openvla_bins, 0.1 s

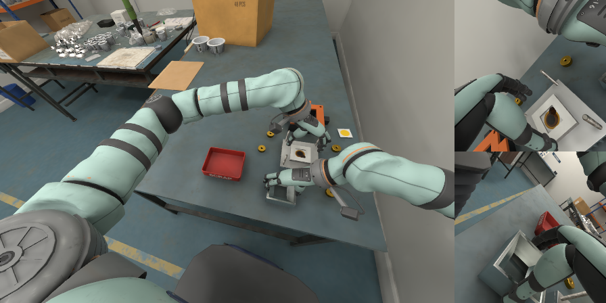R 156 108 436, -2 53 85, -96 -25 13, 74, tips 12 -6 104, 18 80 105, 3 80 105. L 232 -17 455, 11 55 83, -95 -18 25, 73, tips 12 4 104, 18 -82 105, 3 -82 105. Base. Camera 465, -11 -56 -82

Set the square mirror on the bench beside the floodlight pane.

128 128 128 128 128 128 186 128 126 128 128 130 128 128 129 128 128 128 129 128 128 128 232 128 128 128 128 128 128 128 128 128 128 128 128
